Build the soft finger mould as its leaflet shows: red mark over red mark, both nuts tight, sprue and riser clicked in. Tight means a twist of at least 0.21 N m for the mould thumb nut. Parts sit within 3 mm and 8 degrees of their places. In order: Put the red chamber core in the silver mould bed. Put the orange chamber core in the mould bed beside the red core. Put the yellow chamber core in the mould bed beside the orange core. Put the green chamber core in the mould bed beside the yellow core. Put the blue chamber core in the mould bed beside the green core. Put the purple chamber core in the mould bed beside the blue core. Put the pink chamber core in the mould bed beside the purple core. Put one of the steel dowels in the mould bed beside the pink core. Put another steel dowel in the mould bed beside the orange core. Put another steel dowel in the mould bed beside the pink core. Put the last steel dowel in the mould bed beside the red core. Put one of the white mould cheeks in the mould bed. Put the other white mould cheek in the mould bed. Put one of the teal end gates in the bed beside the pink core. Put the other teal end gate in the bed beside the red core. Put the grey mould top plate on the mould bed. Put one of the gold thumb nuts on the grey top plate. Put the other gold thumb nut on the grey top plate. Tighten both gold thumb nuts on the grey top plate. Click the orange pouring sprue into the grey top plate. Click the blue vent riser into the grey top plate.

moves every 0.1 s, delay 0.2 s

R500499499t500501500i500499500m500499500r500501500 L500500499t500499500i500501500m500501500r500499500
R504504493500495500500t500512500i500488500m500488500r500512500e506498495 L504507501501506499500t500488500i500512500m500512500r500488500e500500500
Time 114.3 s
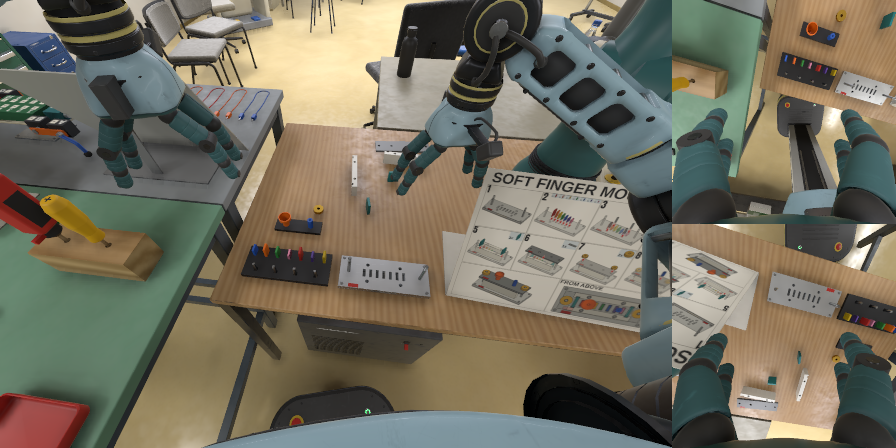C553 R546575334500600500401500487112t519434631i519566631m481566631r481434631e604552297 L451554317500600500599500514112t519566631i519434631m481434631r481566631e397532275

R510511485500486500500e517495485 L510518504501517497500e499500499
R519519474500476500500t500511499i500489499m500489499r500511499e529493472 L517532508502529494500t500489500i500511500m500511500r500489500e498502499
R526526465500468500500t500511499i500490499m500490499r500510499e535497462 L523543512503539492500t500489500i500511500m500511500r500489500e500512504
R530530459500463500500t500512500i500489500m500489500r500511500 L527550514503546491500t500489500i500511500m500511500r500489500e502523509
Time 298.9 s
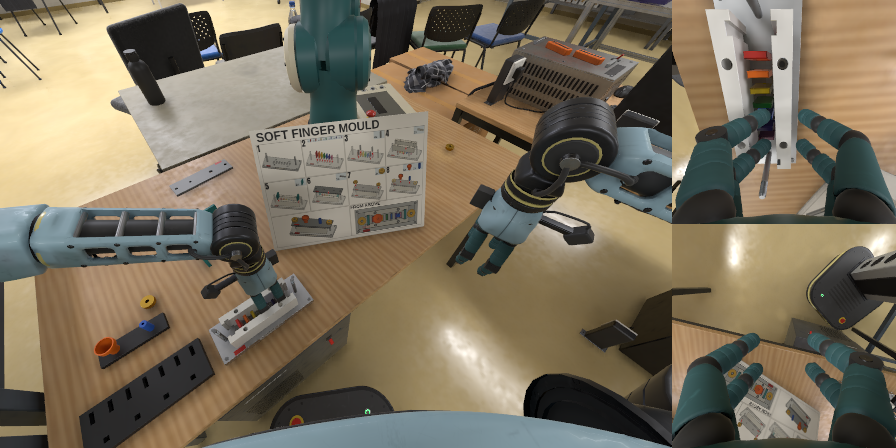C553 R564595310500600500441500419048t519468631i519532631m481532631r481468631e626550265 L463634307499600499440500580027t519522631i519478631m481478630r481522631e397553279

L483478511501498498500t500510500i500490500m500490500r500510500
L468483521503496497500
L455491529504494495500
L448496534505494495500r500503500
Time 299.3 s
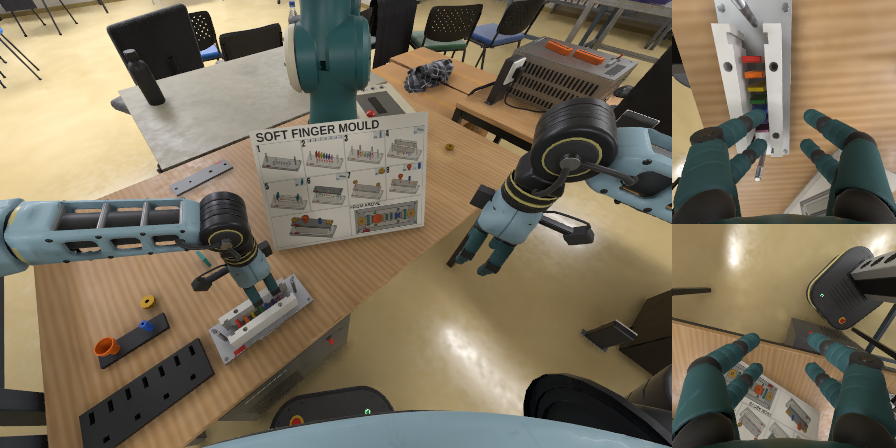C553 R564595310500600500441500419048t519468631i519532631m481532631r481468631e625550265 L460627309500600500439500579041t519529631i519472631m481471631r481528631e395550277

L445499536505493495500
L445499536505493495500
L445499536505493495500
L447500534505494496500
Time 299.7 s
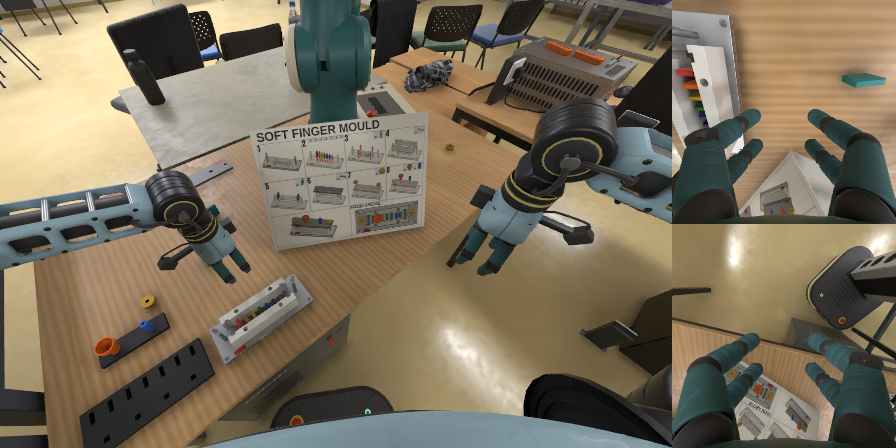C553 R564595310500600500441500419048t519468631i519532631m481532631r481468631e626550265 L442626322506600506433500574047t519532631i519469631m481468630r481532631e387550268

L457503528504495497500
L469507520503496498500e499500499
L483506511502497499500e501501501
Le500500500
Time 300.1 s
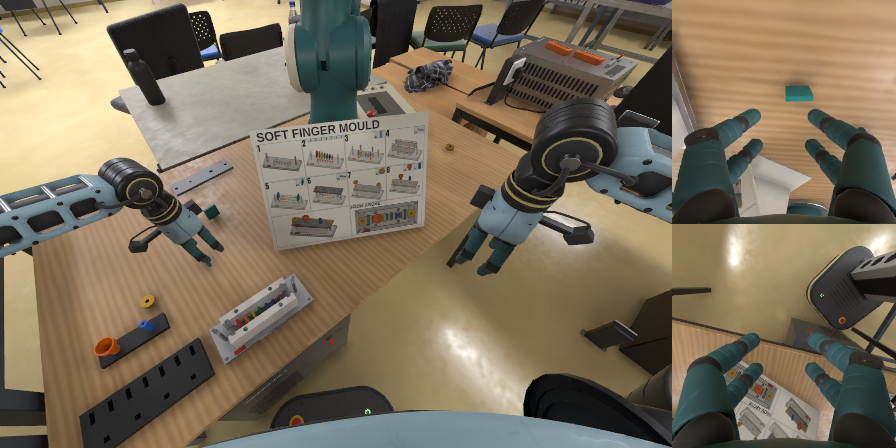C553 R564595310500600500441500419048t519468631i519532631m481532631r481468631e626550265 L425627333511599511428501569047t519532631i519469631m481468630r481532631e384551262

hold
hold
hold
L501507499
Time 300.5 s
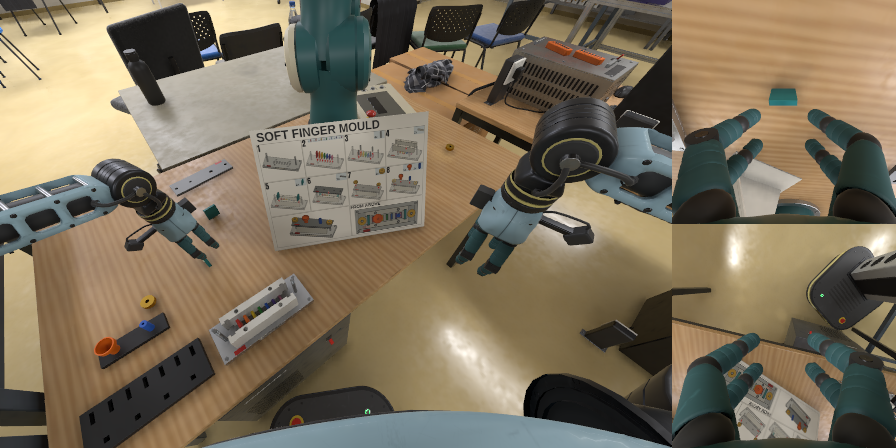C553 R564595310500600500441500419048t519468631i519532631m481532631r481468631e626550265 L422628335512599512426501567047t519532631i519469631m481468630r481532631e384552262

L501513499500499500500
L501516499
L500514499t500494500i500505500m500505500r500494500
L500512499501500500500t500499500i500502500m500502500r500498500
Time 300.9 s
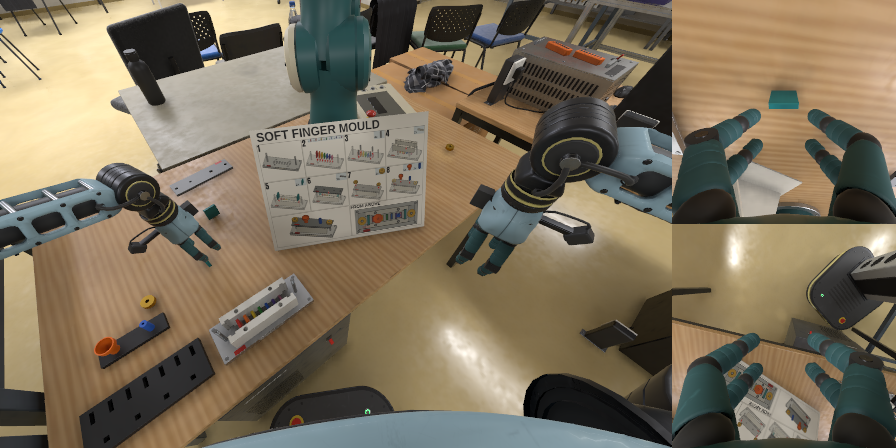C553 R564595310500600500441500419048t519468631i519532631m481532631r481468631e626550265 L422631335512599512426501567047t519532631i519469631m481468630r481532631e384552263

L500511498t500495499i500508499m500508499r500491499
L500507498t500496500i500504500m500504500r500495500
Li500504501m500504501
Lt500496501i500504501m500503501r500496501
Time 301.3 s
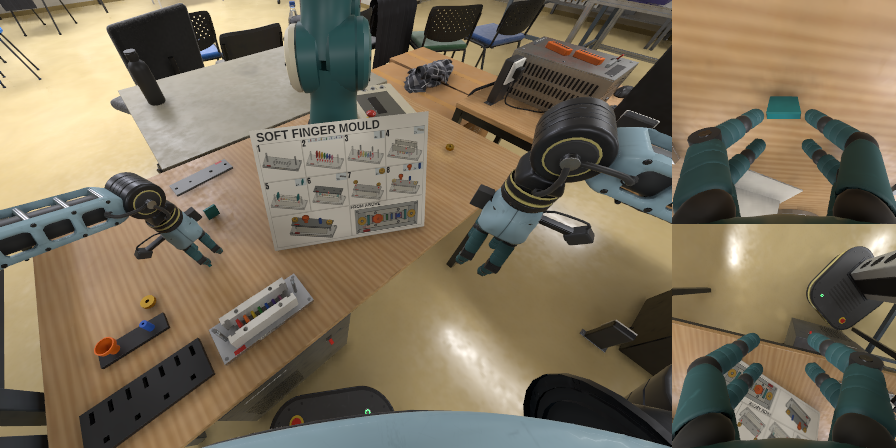C553 R564595310500600500441500419048t519468631i519532631m481532631r481468631e626550265 L422635335512599513426500567038t519528630i519473630m481473630r481527630e384554263

Lt500496500i500504500m500504500
Lt500498499i500504499r500497499
Lt500494498i500512496m500510497r500490497
Lt500489496i500519493m500516494r500484494
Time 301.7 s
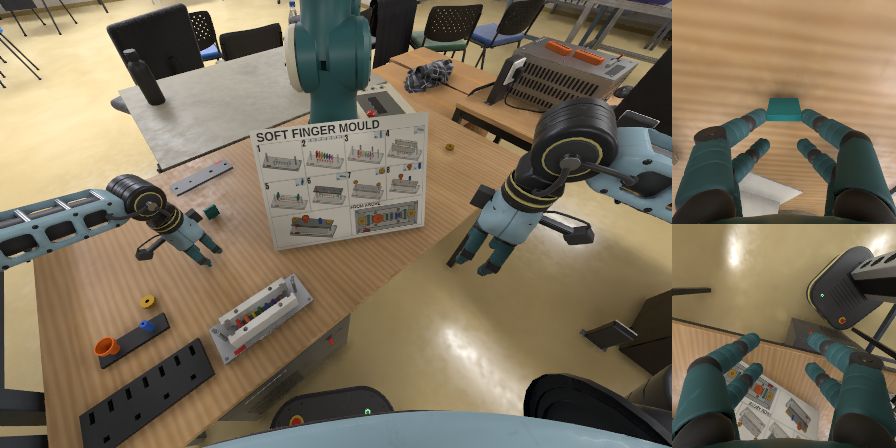C553 R564595310500600500441500419048t519468631i519532631m481532631r481468631e626550265 L422636335512598513426500567032t519524631i519476631m481477631r481522631e384554263

Lt500488496i500519493m500516494r500485494
Lt500486496i500520493m500512495r500488495
Lm500506498r500494498
Lt500487497m500502500r500498500
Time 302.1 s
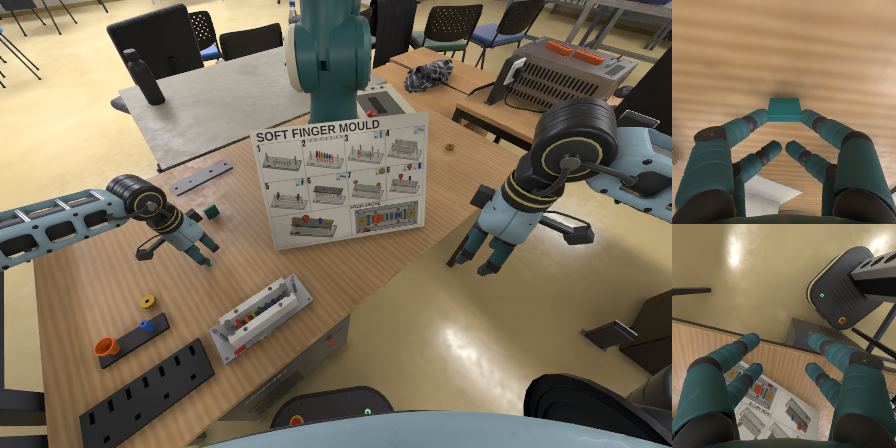C553 R564595310500600500441500419048t519468631i519532631m481532631r481468631e626550265 L422636335512598513426500567029t519523630i519477631m481492626r481508626e384554263

Lt500488497i500519494m500501500r500499500
Lt500489498i500517495m500500501r500500501
L501498499t500491498i500515496m500497501r500503501
L507493497t500492498i500513497m500496502r500504502
L515486493500501500500t500494498i500511497m500494502r500506502
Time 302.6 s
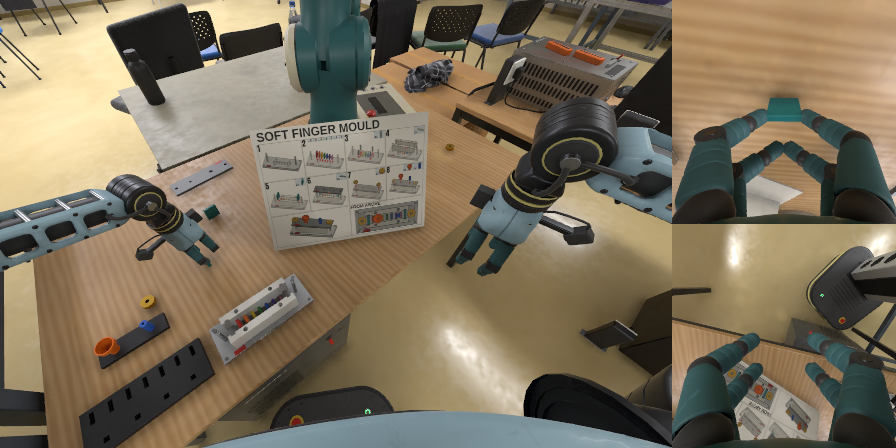C553 R564595310500600500441500419048t519468631i519532631m481532631r481468631e626550265 L422636335512598513426500567029t519523631i519477631m481493626r481507626e384554263

L531482486500503500500t500495499i500510498m500494502r500506502
L544481479500504500500i500509498m500495502
L553482475500505500500i500510498m500498501r500502501e505492509
L555482474500505500500t500493499i500512497m500501500r500499500e508491513
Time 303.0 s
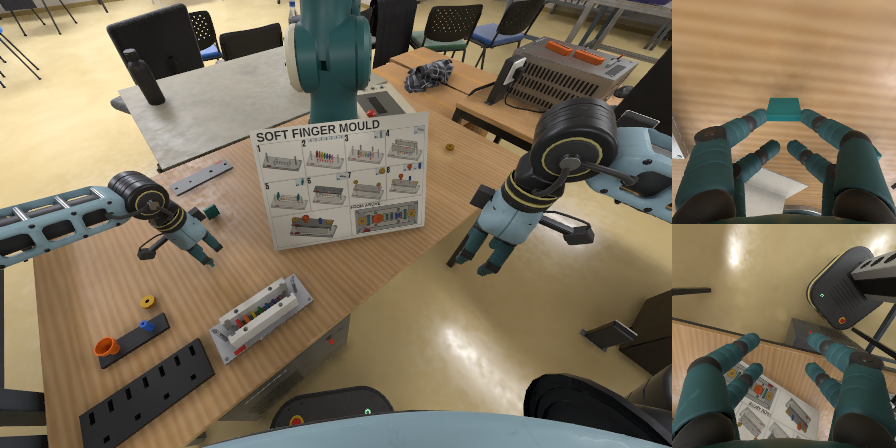C553 R564595310500600500441500419048t519468631i519532631m481532631r481468631e626550265 L427632333512598513426500568030t519523631i519476631m481487628r481512628e384553263

L556482474499506500500t500492498m500503499r500498499
L556482474499506499500m500502499
L556482474499505499500t500494498i500510497m500499500r500501500
L556482474500505499500i500509498r500502501
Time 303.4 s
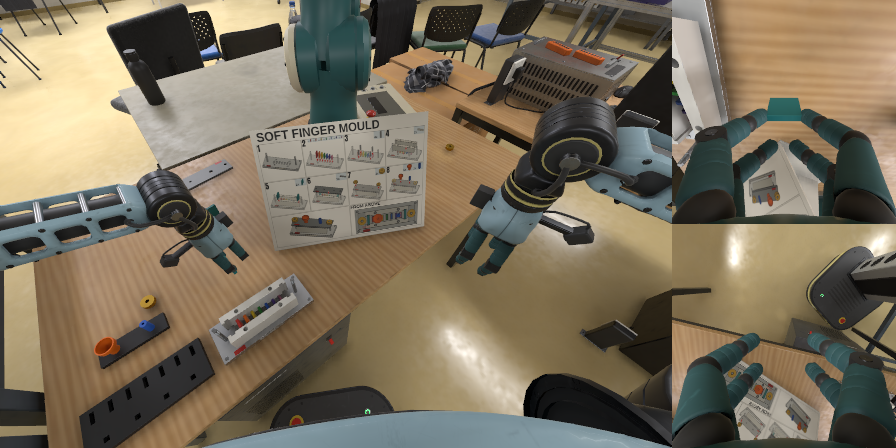C553 R564595310500600500441500419048t519468631i519532631m481532631r481468631e626550265 L446626324512599512431499572030t519523631i519477631m481486629r481513629e386550267

L555483474500505500500t500495499m500497501r500503501
L552486475500505499500t500494498i500510497m500499500r500501500e526493526
L539498481500504499500t500493498i500512496m500501499r500498499
L524509488i500513496m500503499r500497499
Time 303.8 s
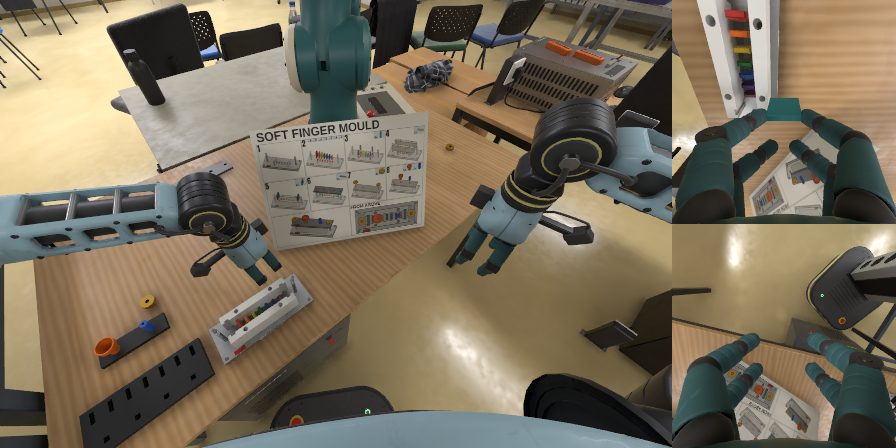C553 R564595310500600500441500419048t519468631i519532631m481532631r481468631e626550265 L466619315513599512435499576030t519523631i519476631m481486629r481514629e393548275

L511511494t500491498i500515496m500504499r500495499
L503506497i500516496m500505499r500495499
Li500515495m500503499r500497499
Lt500492498i500513496m500501500r500501500
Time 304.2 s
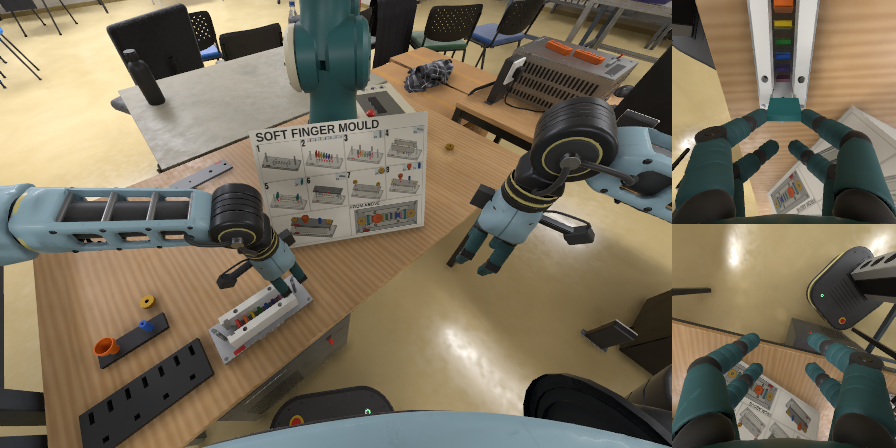C553 R564595310500600500441500419048t519468631i519532631m481532631r481468631e625550265 L477620310513599511438500578030t519523631i519477631m481487628r481512628e399548281

Lt500493498i500511497m500497501r500504501
Lt500495499i500508498m500494502r500506502
L499501499499501500500m500494502r500505502
L498503499i500508498
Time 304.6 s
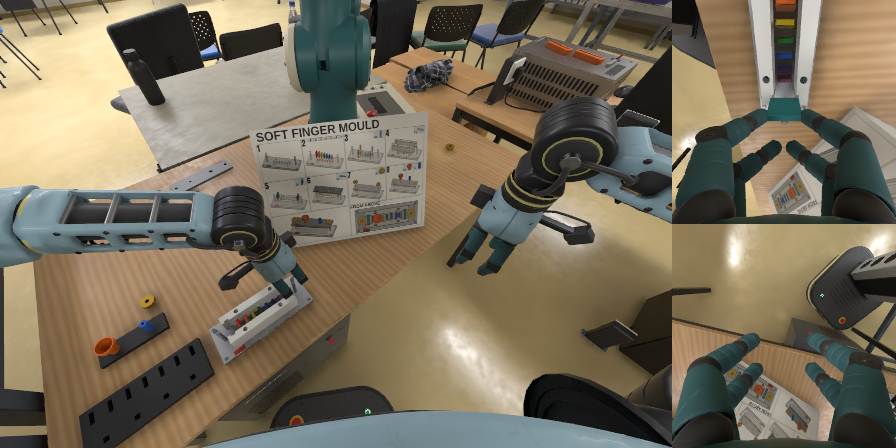C553 R564595310500600500441500419048t519468631i519532631m481532631r481468631e626550265 L478621310514598511438500578030t519523631i519477631m481490628r481511628e399549281

L499503499i500509497m500499500r500501500
L499503499t500493498i500511497m500502499r500498499
hold
L499501499t500492498i500512496m500503499r500497499
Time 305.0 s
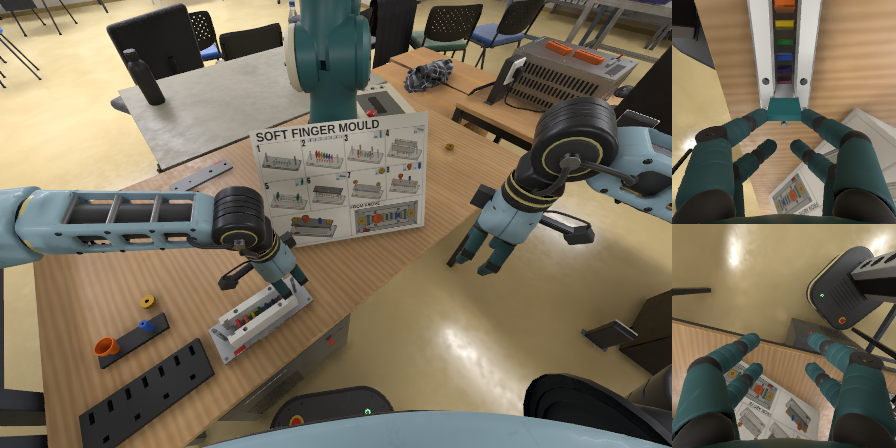C553 R564595310500600500441500419048t519468631i519532631m481532631r481468631e626550265 L477622310514599510439501579031t519523631i519477631m481484629r481515629e399549281

L499501499i500513496m500503499r500497499
L499502499
L500503499m500501500r500499500
L500505499t500493498i500512496r500501500
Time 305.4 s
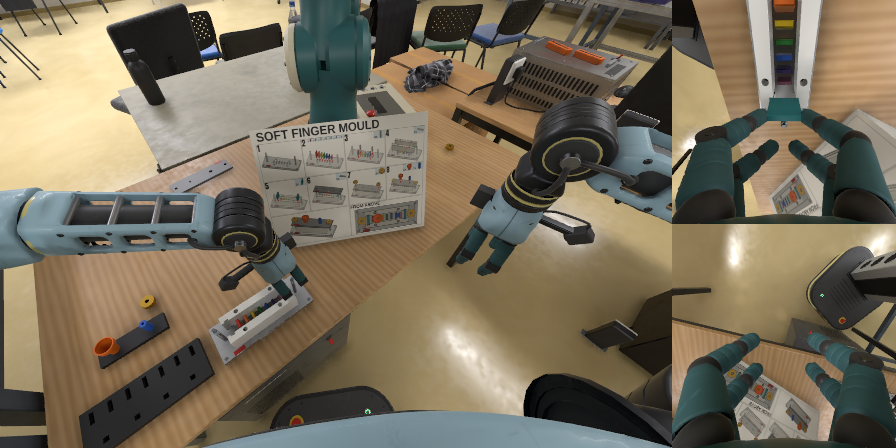C553 R564595310500600500441500419048t519468631i519532631m481532631r481468631e626550265 L477622310514599510439501579030t519523631i519477631m481487628r481512628e399549281

L500506499i500511497m500499501
L499506499t500494499m500498501r500502501
L499506499i500510498
L499506499i500510497
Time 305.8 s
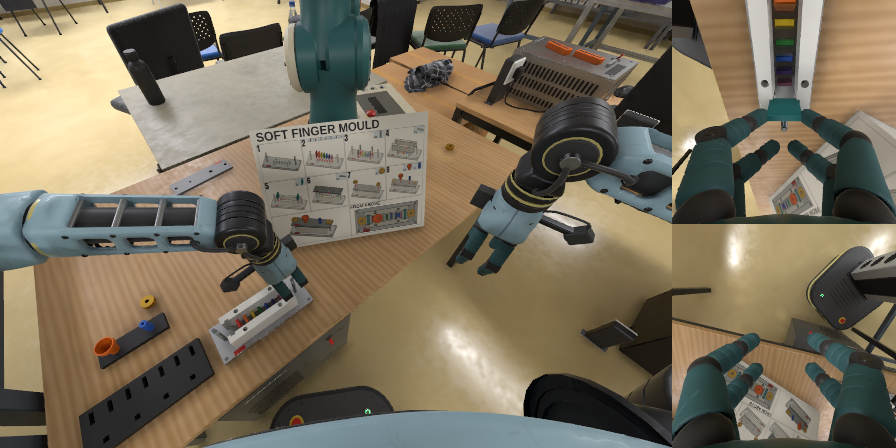C553 R564595310500600500441500419048t519468631i519532631m481532631r481468631e626550265 L477624310514599510439501579030t519523631i519477631m481488628r481512628e400550281

L499506499m500499500r500501500
L500506499i500509497m500498500r500502500
L500506499t500495499i500508498
L500505499m500498500
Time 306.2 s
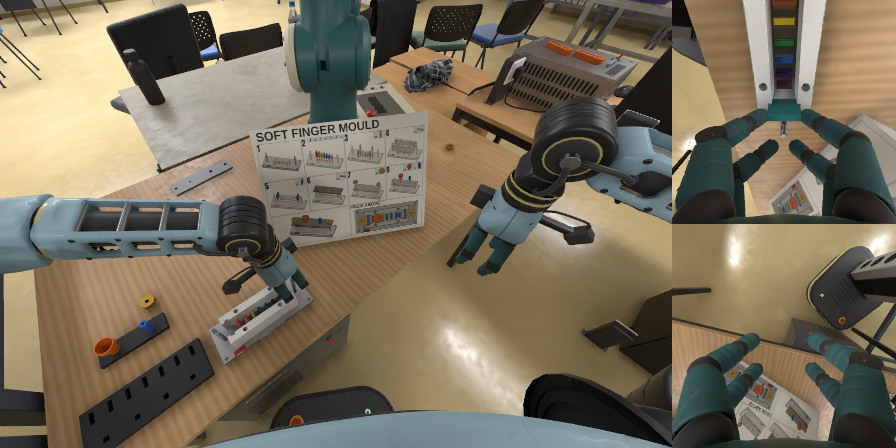C553 R564595310500600500441500419048t519468631i519532631m481532631r481468631e626550265 L477626310514599510439501579030t519524631i519477631m481486629r481513629e400551281

L499503499t500493498i500510497m500501500r500499500
Lt500492498i500512497m500503499r500497499
Li500513497m500504499r500496499
Li500513496
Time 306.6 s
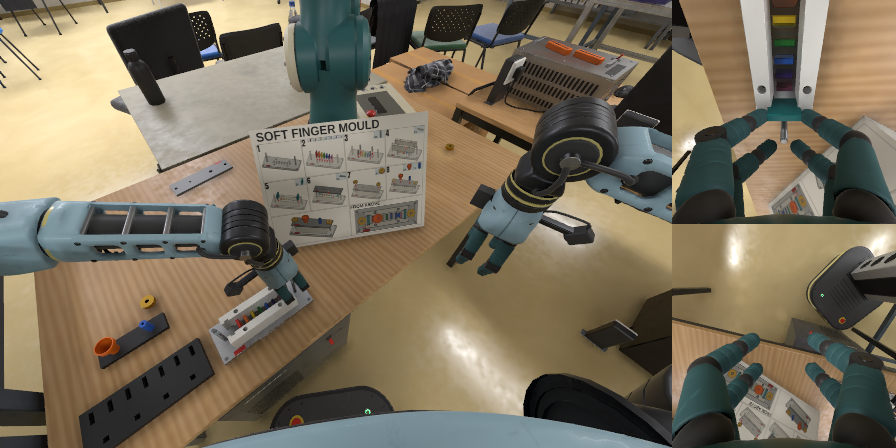C553 R564595310500600500441500419048t519468631i519532631m481532631r481468631e626550265 L477628310514599510439501579031t519523631i519477631m481485629r481515629e400552282

Li500512497m500501500r500499500
Lt500495499i500509498
Lt500498499i500503499
Lt500501500i500499500m500498500r500502500
Lt500503500i500497500m500496500r500504500
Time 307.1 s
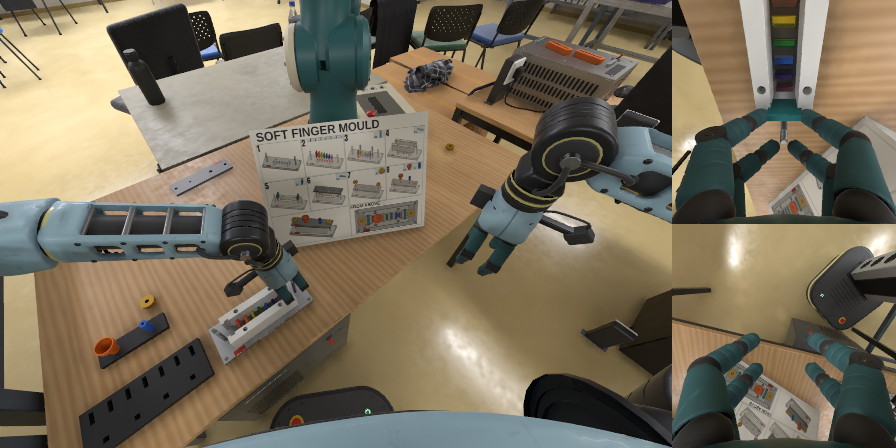C553 R564595310500600500441500419048t519468631i519532631m481532631r481468631e626550265 L477628310514599510439501579031t519523631i519477631m481488628r481512628e400552282

Lt500505500i500495500m500494500r500506500
Lt500510500i500491500m500486502r500515502
Lt500506500i500494499m500486502r500515502
Lt500502500i500497500m500488502r500512502
Lm500493501r500507501
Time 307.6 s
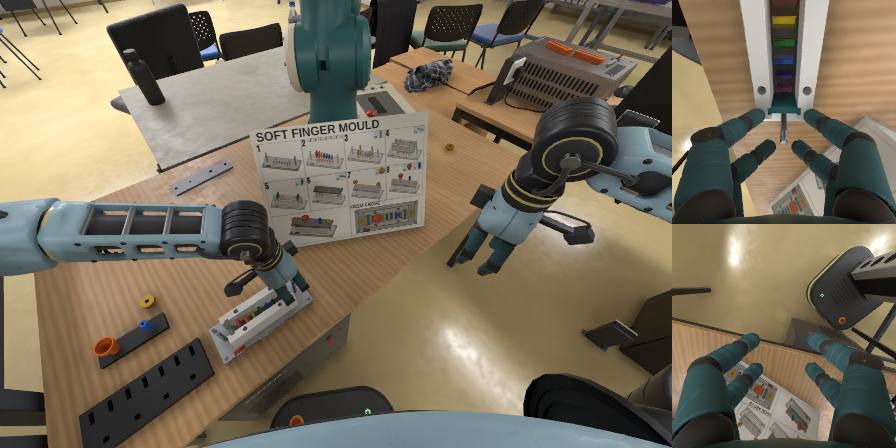C553 R564595310500600500441500419048t519468631i519532631m481532631r481468631e626550265 L477628310514599510439501579042t519529631i519471631m481481629r481518629e400552282

hold
hold
hold
L499490500
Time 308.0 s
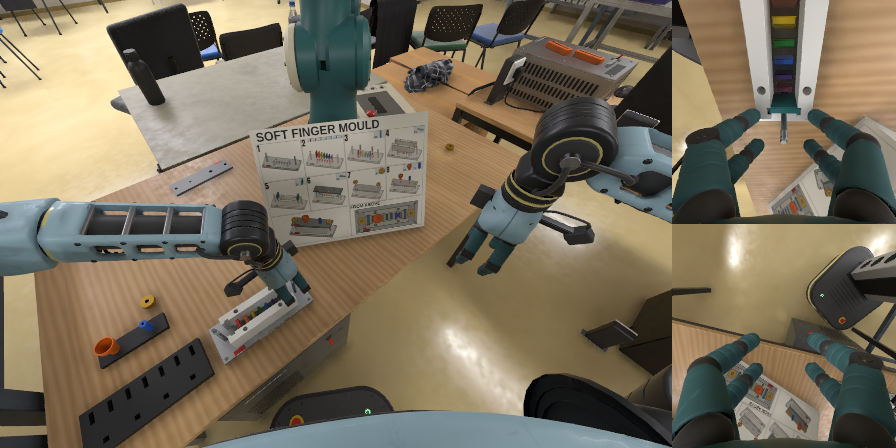C553 R564595310500600500441500419048t519468631i519532631m481532631r481468631e626550265 L477628310514599510439501579047t519532631i519468631m481470631r481530631e400552282

L496480502500501500500t500501500m500498501r500501501
L485478513501508504500
L473484524501516508500m500499500r500501500
L463492534501523511500
L457497539500525513500e502490501
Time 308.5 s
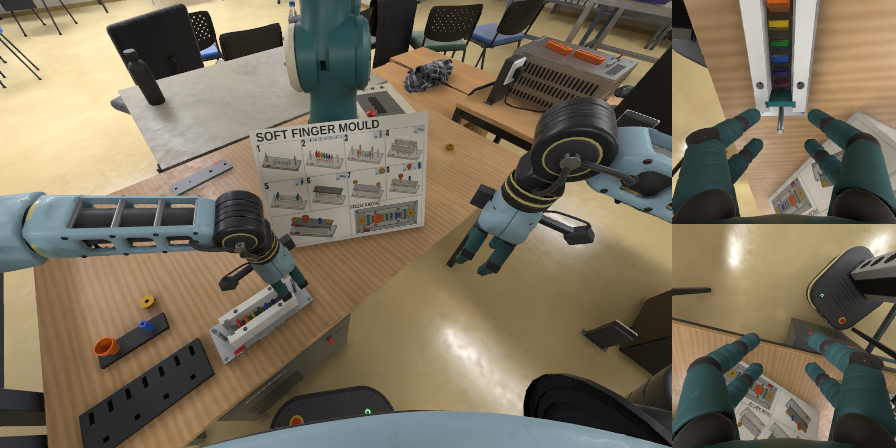C553 R564595310500600500441500419048t519468631i519532631m481532631r481468631e626550265 L475623312513599510441500581048t519532631i519468631m481468631r481531631e399550281

L455500542501526514500
L454500542501527514500
L454500542501527514500
L454501542502527514500
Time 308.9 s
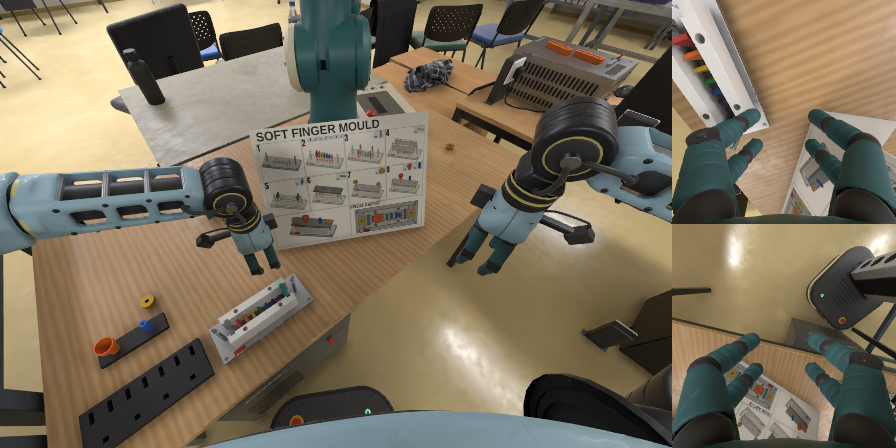C553 R564595310500600500441500419048t519468631i519532631m481532631r481468631e626550265 L461621325501600508468493594048t519532631i519468631m481468631r481532631e399546280

L454501542502527514500
L454501542502527514500
L453501542502527514500
L454501542502527514500
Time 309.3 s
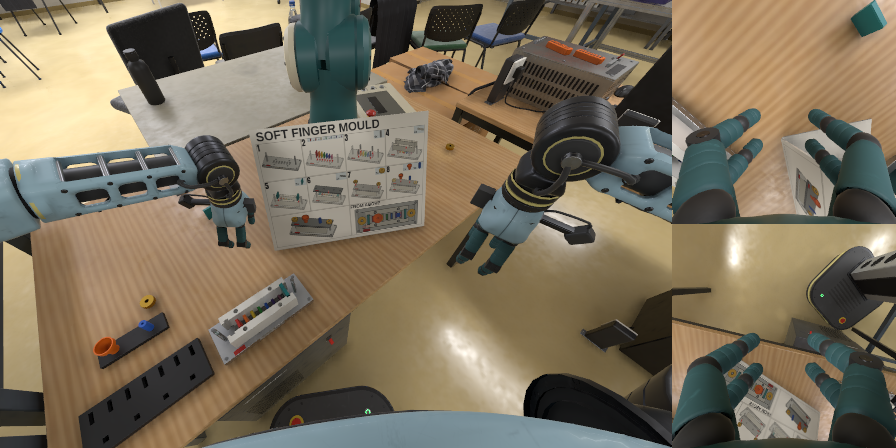C553 R564594310500600500441500419048t519468631i519532631m481532631r481468631e626550265 L445622341488599511503490599048t519532631i519468631m481468631r481532631e400546281

L454501542502527514500
L454501541502527514500e510501507
L454502541503527514500
L456502539503526514500
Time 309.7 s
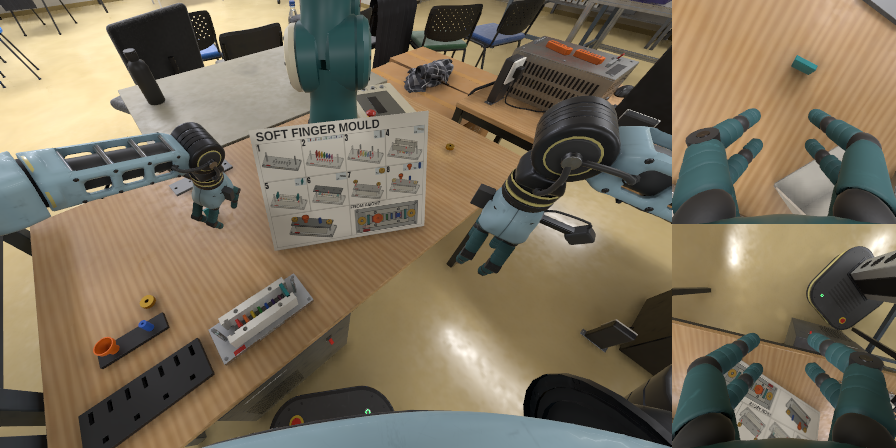C553 R564594310500600500441500419048t519468631i519532631m481532631r481468631e626550265 L428622356477596517537492593048t519532631i519468631m481468631r481532631e403547284

L465508531503521511500
L476512520502514508500
L488511510
L495506503501503502500
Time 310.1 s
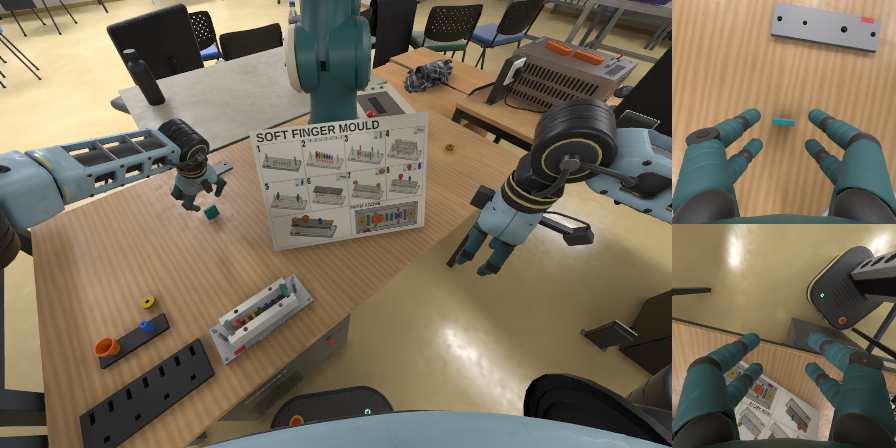C553 R564595310500600500441500419048t519468631i519532631m481532631r481468631e626550265 L412624370470591527564499577048t519532631i519468631m481468631r481532631e406549286

hold
hold
L500499499501500500500
hold
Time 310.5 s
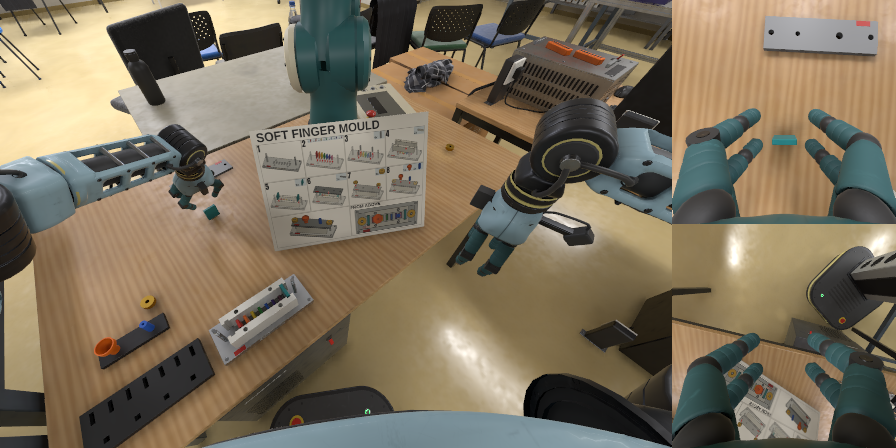C553 R564595309500600500441500419048t519468631i519532631m481532631r481468631e626550265 L409627373468590529569501572048t519532631i519468631m481468631r481532631e408551287

hold
L501506499
L501513499
L501516498
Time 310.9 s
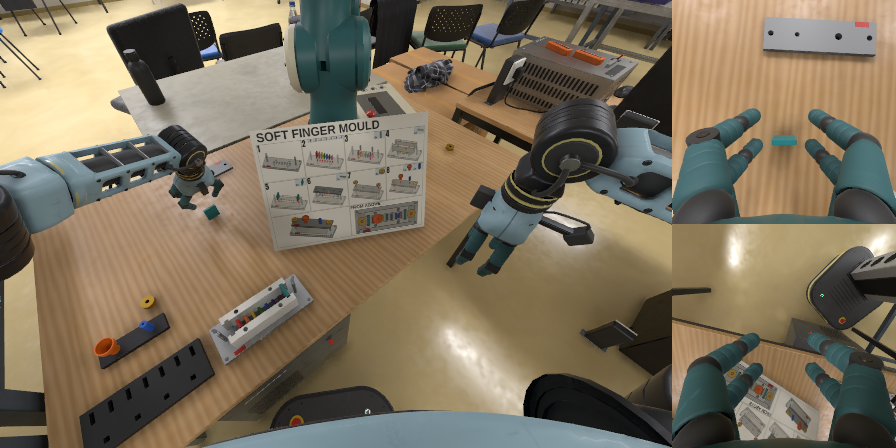C553 R564595309500600500441500419048t519468631i519532631m481532631r481468631e626550265 L409627373468590530569500572048t519532631i519468631m481468631r481532631e407551287

L501515498t500494500i500505500m500505500r500494500
L501512498t500490500r500490500
L500510499t500495500i500506500m500505500r500495500
L500507499t500495500i500506500m500505500r500495500
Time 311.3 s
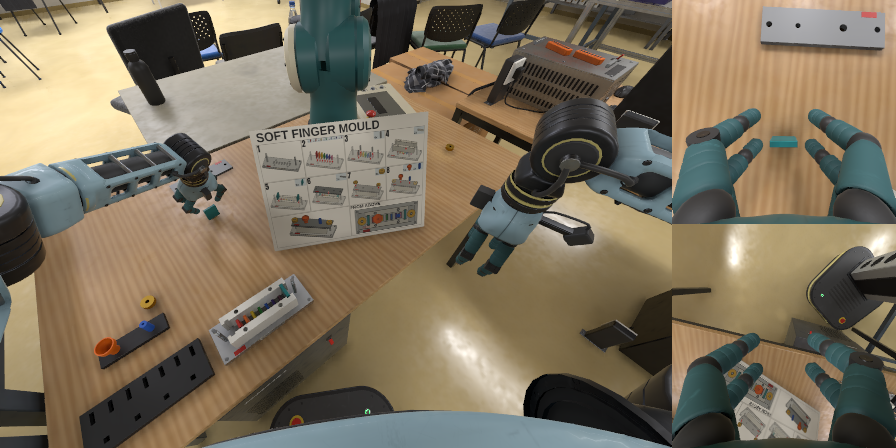C553 R564595309500600500441500419048t519468631i519532631m481532631r481468631e626550265 L410632373468590530569500572046t519531631i519469631m481469631r481531631e409554287

Lt500497500i500505500m500505500r500497500
Lt500499500i500502499m500501500r500499500
Lt500495498i500508497m500508498r500492498
Lt500491497i500514495m500514496r500485496
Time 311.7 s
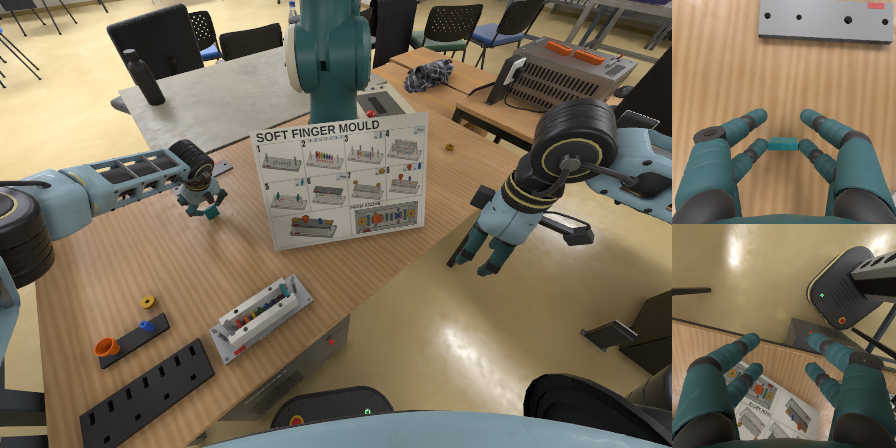C553 R564595309500600500441500419048t519468631i519532631m481532631r481468631e626550265 L410635373468590530569500572031t519523631i519476631m481475631r481524631e410556288

Lt500490497i500515495m500516495r500483495
Lt500495498i500509497r500486495
Lt500507502i500490503m500502500r500500501
Lm500503500
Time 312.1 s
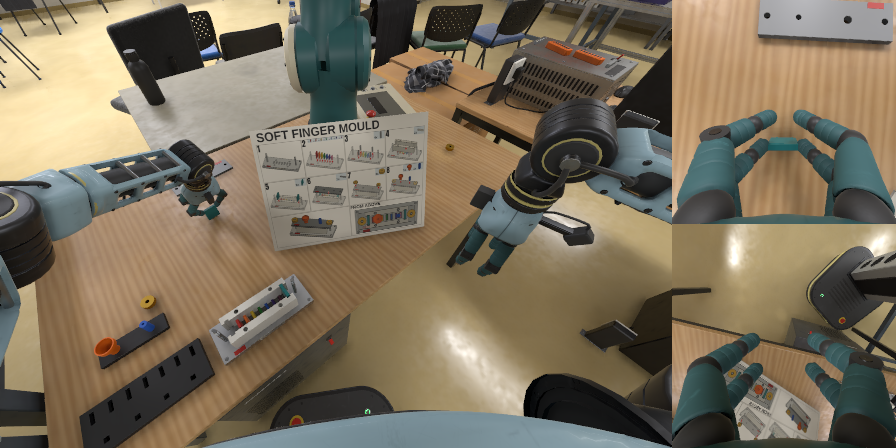C553 R564595309500600500441500419048t519468631i519532631m481532631r481468631e626550265 L410635373468590530569500572011t519515629i519487627m481476631r481522631e410556288

Lt500507503i500489504
Lm500504500
Lm500504500r500497499
Lm500505500
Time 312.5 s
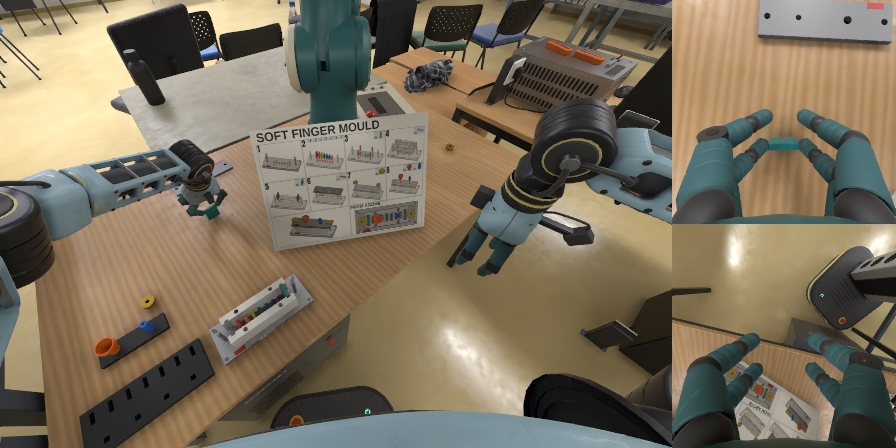C553 R564595310500600500441500419048t519468631i519532631m481532631r481468631e626550265 L410635373468590530569500572026t519521631i519480630m481476631r481524632e409556288

Lr500496499
L500498498500499500500m500505499
L502491493500497500500m500505499r500495499
L504484486500494500500
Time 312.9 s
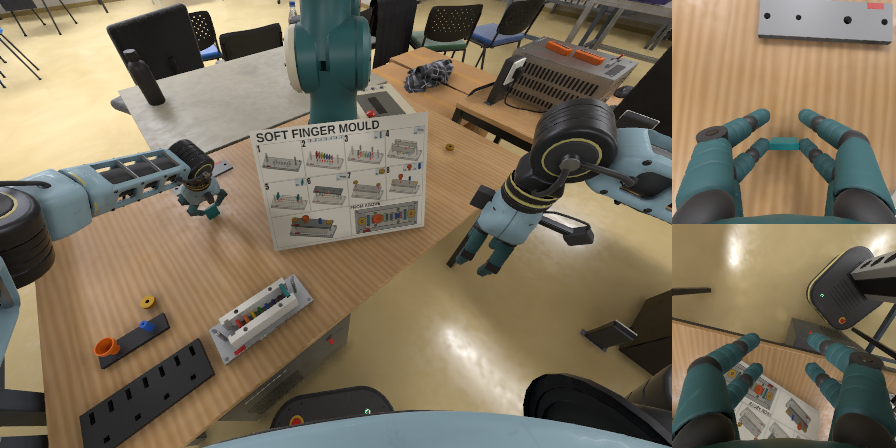C553 R564595310500600500441500419048t519468631i519532631m481532631r481468631e626550265 L410635373468590530569500572028t519522631i519478631m481476632r481524632e409556288

L510483473500488500500m500506499r500494499
L515486461500482500500m500506498r500494498
L519490452500478500500
L520491449500476500500m500506498r500493498
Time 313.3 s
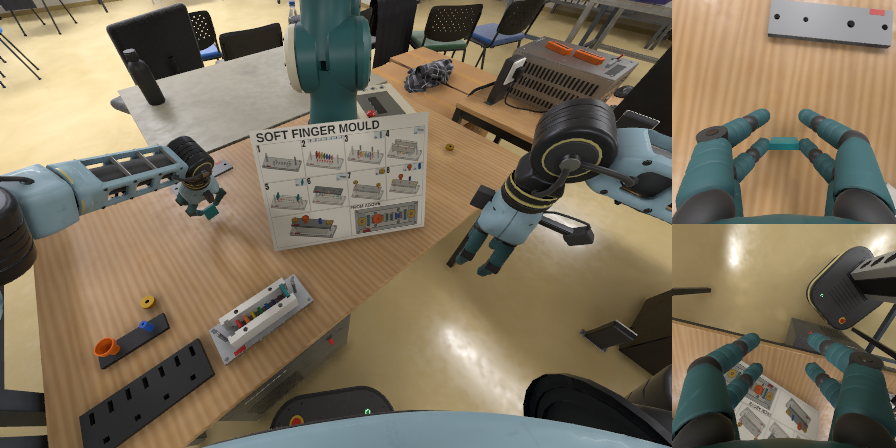C553 R564595309500600500441500419048t519468631i519532631m481532631r481468631e626550264 L412631369466590528564500577028t519522631i519478631m481477632r481524632e406552286

L521491449499476500500m500507498
L520491449499476500500r500493498e496491497
L520492449498476500500r500492498e497491497
L520492449499475500500
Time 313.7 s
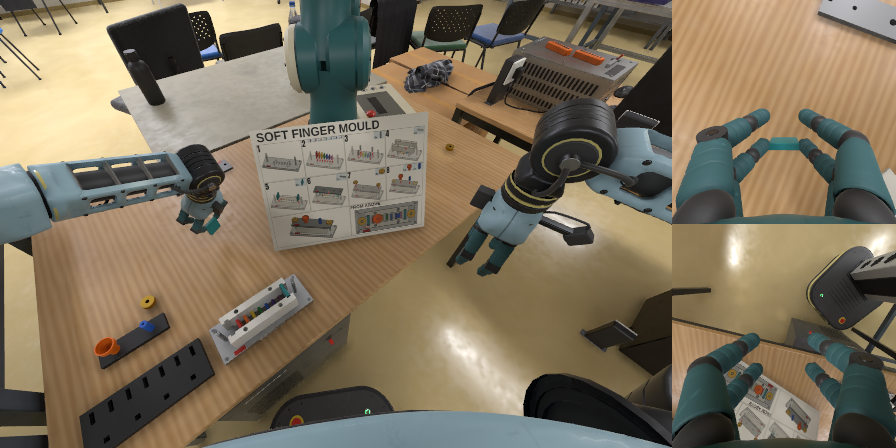C553 R564595310500600500441500419048t519468631i519532631m481532631r481468631e626550265 L419627352460590519540499591028t519522631i519478631m481477631r481524631e401547283

L521492449499475500500
L520491449499475500500m500508498r500491498
L520491449498476500500
L520492449498476500500
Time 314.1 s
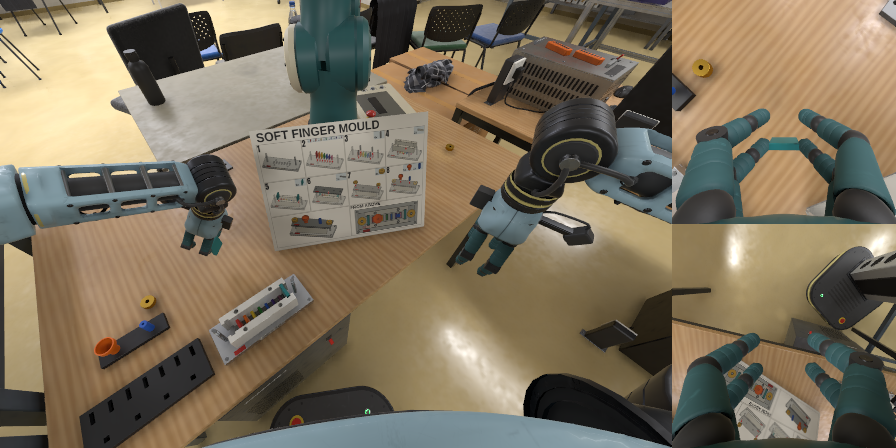C553 R564595310500600500441500419048t519468631i519532631m481532631r481468631e626550265 L426624334456590507512499599028t519522631i519478631m481477631r481524631e399544281

L520492449498476500500m500508497r500490498
L520492449499476500500m500509497
L519491449499476500500e497498497
L519491449499475500500r500490497
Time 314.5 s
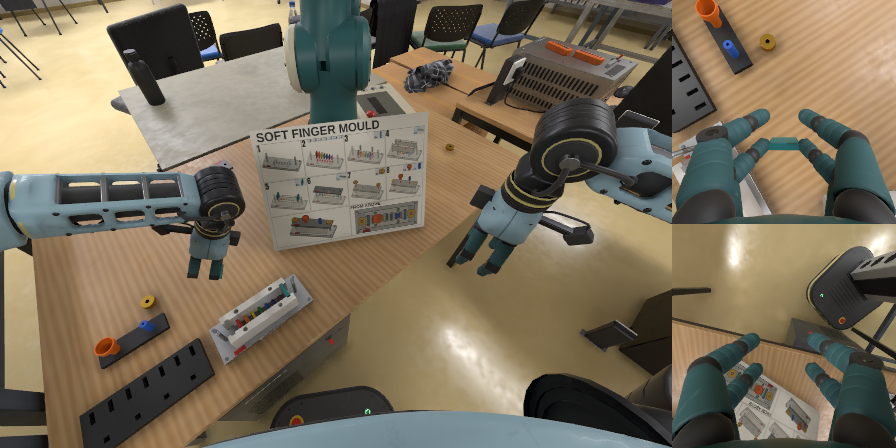C553 R564595310500600500441500419048t519468631i519532631m481532631r481468631e626550265 L434621316457590494483499599028t519522631i519478631m481477631r481523631e398544280

L520491449498475500500
L519493451498476500500m500510498
L515501460498481500500m500510497r500490497
L511508471499486499500m500511497r500489497
